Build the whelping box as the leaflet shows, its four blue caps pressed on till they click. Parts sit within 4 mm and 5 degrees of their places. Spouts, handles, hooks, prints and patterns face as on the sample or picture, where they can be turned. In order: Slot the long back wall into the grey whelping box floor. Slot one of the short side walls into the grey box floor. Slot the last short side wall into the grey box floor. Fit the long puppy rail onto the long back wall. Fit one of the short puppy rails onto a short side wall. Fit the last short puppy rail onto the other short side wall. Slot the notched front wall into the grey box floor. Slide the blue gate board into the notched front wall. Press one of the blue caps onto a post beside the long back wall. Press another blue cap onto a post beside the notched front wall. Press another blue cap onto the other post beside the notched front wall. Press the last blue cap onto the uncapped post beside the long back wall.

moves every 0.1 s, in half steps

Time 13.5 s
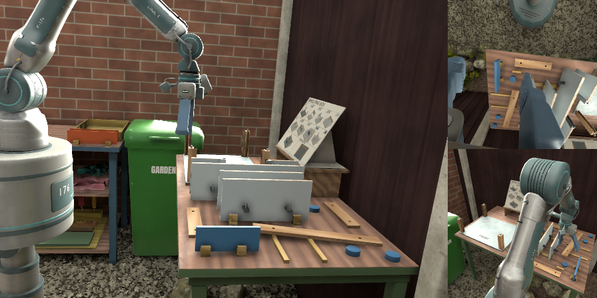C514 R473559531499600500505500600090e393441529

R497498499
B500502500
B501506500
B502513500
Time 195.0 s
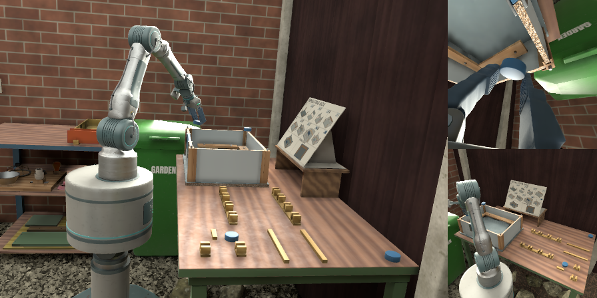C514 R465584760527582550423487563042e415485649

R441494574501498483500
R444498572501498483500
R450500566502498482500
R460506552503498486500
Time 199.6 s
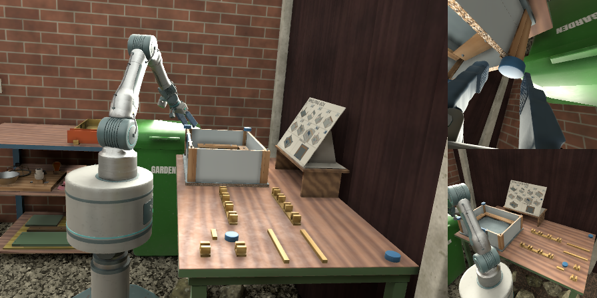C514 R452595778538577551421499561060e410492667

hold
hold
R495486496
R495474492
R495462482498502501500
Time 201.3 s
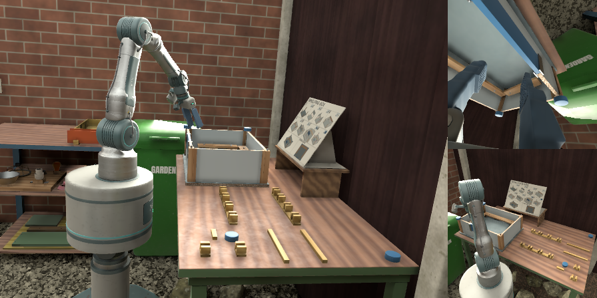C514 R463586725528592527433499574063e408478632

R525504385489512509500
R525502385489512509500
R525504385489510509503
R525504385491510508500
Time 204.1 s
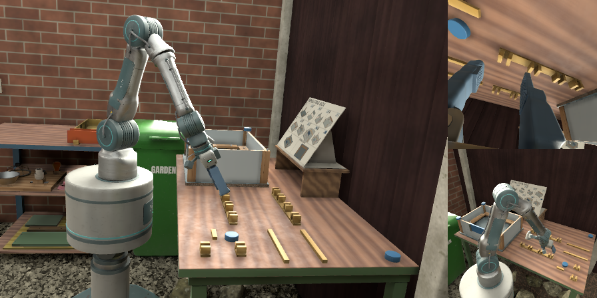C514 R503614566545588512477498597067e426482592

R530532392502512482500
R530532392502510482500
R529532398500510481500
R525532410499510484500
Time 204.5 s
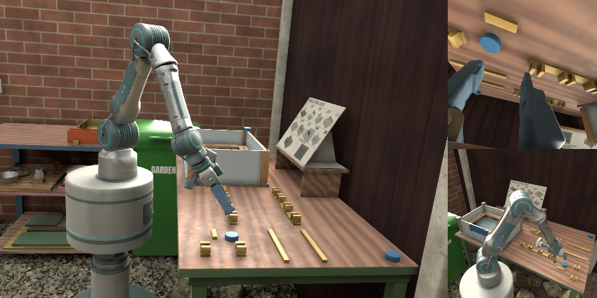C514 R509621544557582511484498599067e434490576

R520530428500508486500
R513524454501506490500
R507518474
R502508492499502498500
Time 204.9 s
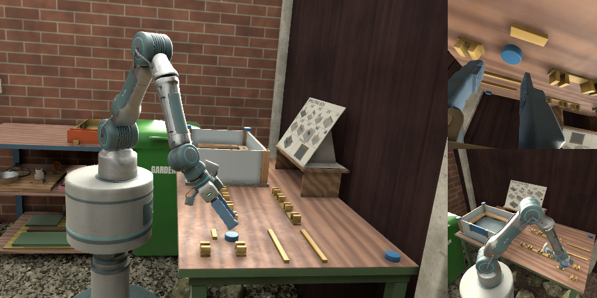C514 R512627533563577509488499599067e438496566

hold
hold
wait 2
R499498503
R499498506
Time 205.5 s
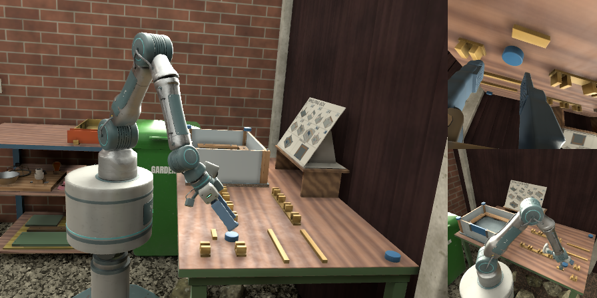C514 R513628533563577508488499599067e438497566

R499498506
hold
hold
R503504501
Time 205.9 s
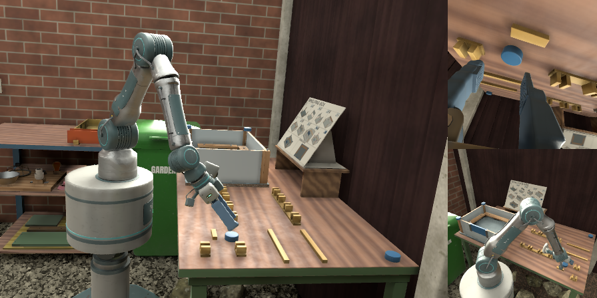C514 R513628533563577508488499599067e438497566

R507512500499500498492
R512524500
R513532498
R511532498
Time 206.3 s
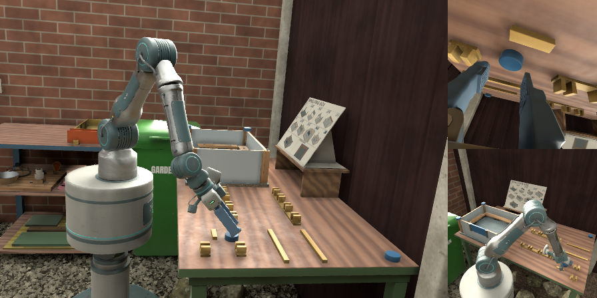C514 R516634533563577508488499599059e442500563

R508526497500500500495
R502516496
R501508494
hold
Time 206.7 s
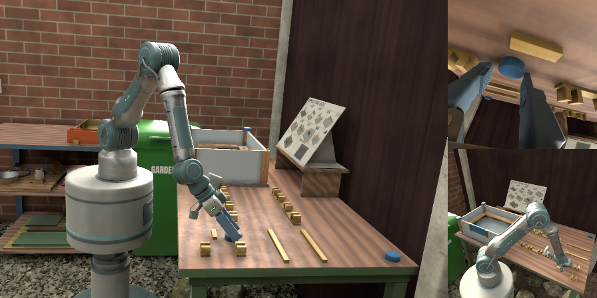C514 R516637531563577508488499599054e444503560

hold
hold
R498498501499500498460
R498498501499500498460
R498498501500500500460
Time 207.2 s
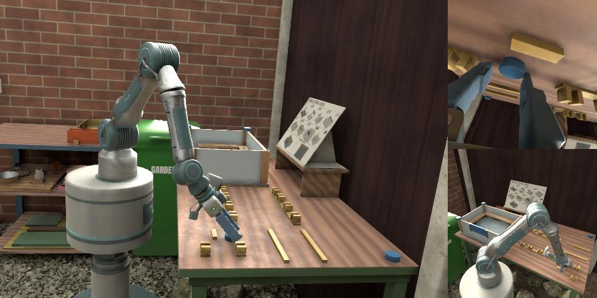C514 R516638531564577508488500599051e444504560

R498496501500500500460
R498496501500500500490
R497498502500500500490
R498498501500500500490
hold
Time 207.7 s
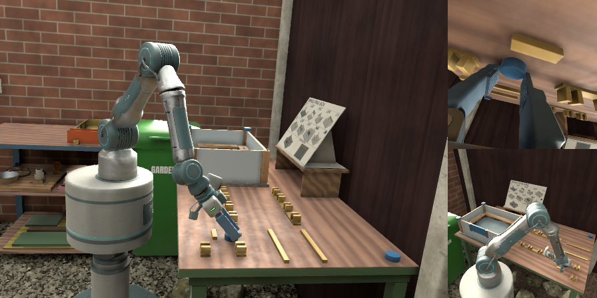C514 R516638531563577508488499599042e444504560

hold
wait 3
R499492503
R498484504
R497470509
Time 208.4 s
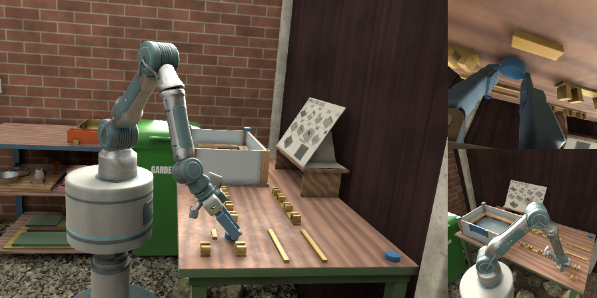C514 R516636531563577508488499599042e444503561

R495458518501498502500
R492448536502496503500
R489444557506494506500
R484446582507492507500
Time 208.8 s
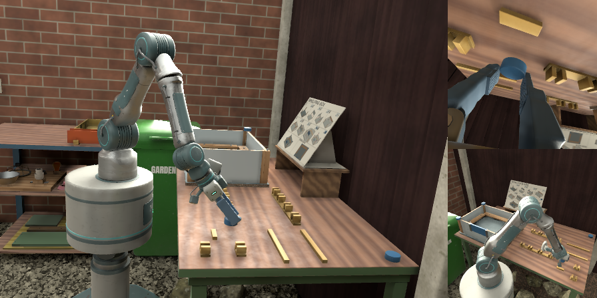C514 R515626540561578512485496599042e439496568

R481450599510490508500
R480456609511488510500
R480460611511488510500
R478462612509488511500
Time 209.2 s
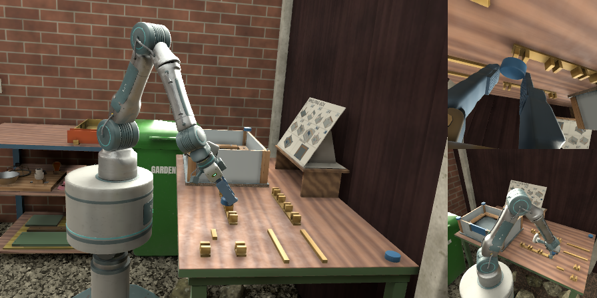C514 R511617561554581521479489597042e434487581

R476462614509488511500
R476462614512488511500
R476462614512488511500
R478460612512488511500
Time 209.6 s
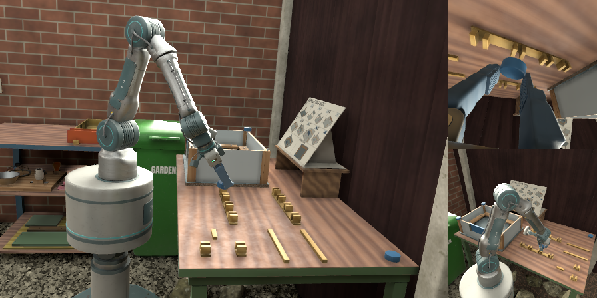C514 R507610584546583530473481594042e426482594

R476460614510488512500
R478460612510488512500
R478460612511488510500
R478460612511488510500
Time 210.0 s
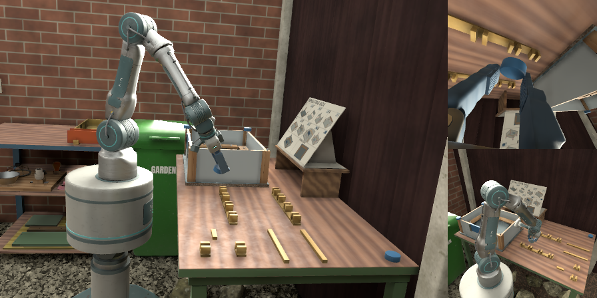C514 R502602607537585539468472591042e418478604

R478460612512488511500
R478460612510488512500
R478460612510488512500
R478460612512488511500
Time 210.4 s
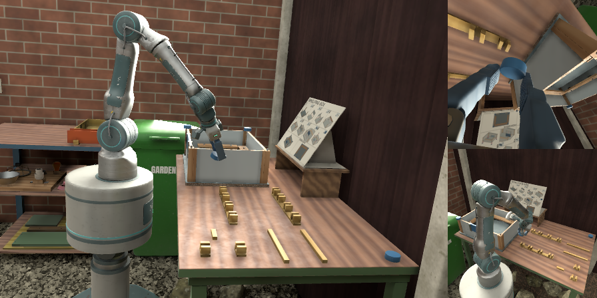C514 R498594629526585546464464586042e411477610

R478460612512488511500
R480462611512488511500
R478464612510488512500
R479470614510488512500
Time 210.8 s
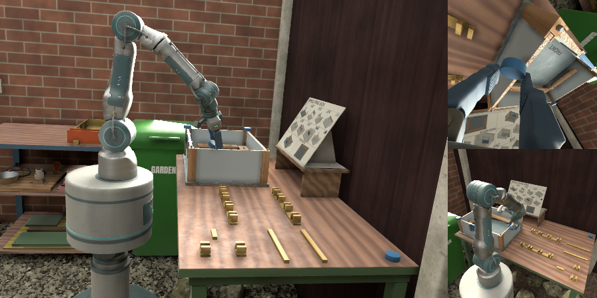C514 R494587652515584553461456581042e407476613

R477476615512488511500
R478482617512488511500
R476484616510488512500
R477486618510488512500
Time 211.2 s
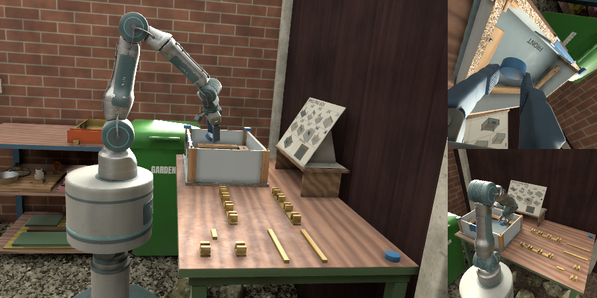C514 R489584676503581558459448575042e411477616

R477486615510488512500
R480490604510490512500
R481490589509490511500
R487492564507494507500
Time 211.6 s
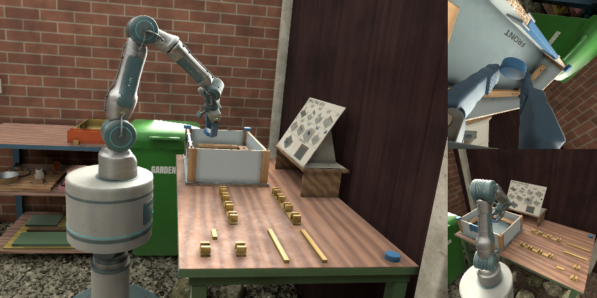C514 R485583696493578562458441569042e418478621

R491492542505496504500
R496494519504498502500
hold
hold
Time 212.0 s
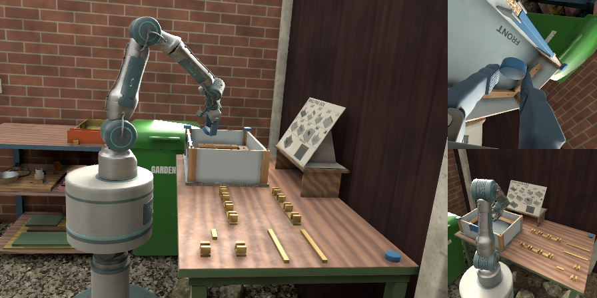C514 R485582700491577563458439567042e420479623

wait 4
R497498495
hold
hold
R499496498
hold
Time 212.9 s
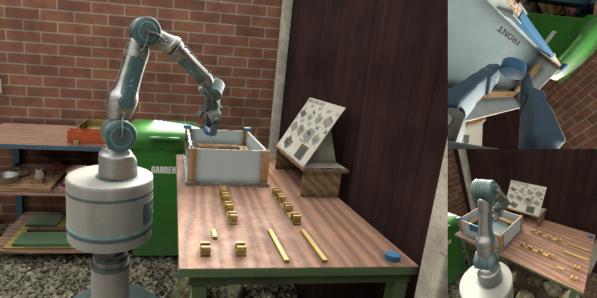C514 R485582699491577563458439567042e420479623

B500498500
B501493500
B502484500
B504474500
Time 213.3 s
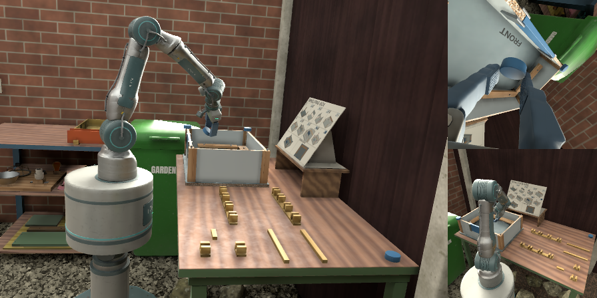C514 R485583695491577563458440568042e420479620

B505464500
B506455500
B507448500
B508442500
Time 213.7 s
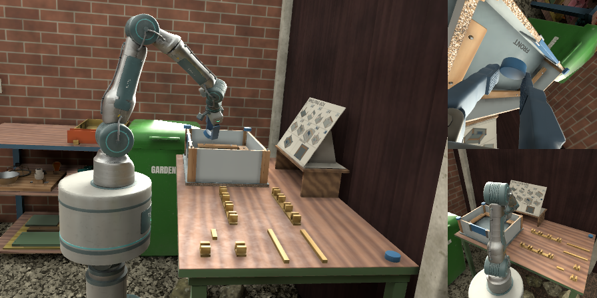C514 R487582676491577563458439567042e422479602

B509437500
B509432500
B510429500
B510427500
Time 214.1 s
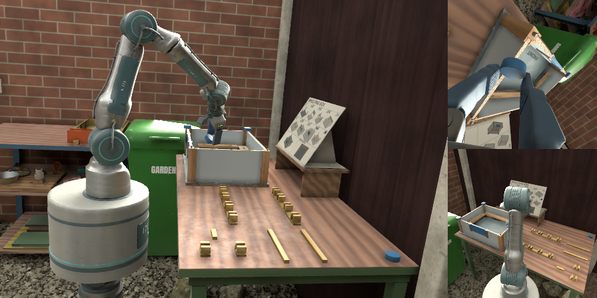C514 R490582648491577563458439567042e424479575

B510427499
B510425503
B510426505
B507434500
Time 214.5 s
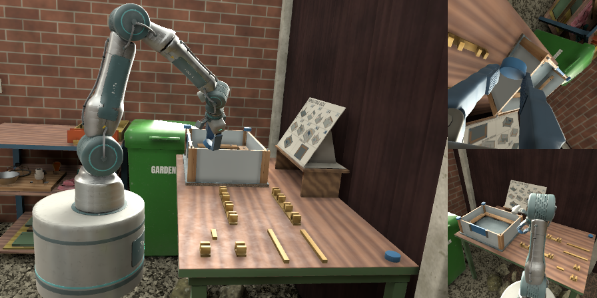C514 R489582623492577563457440568042e425478545

B508440497
R511502498501500502500 B508446498
R497498502 B507453499
B506461499
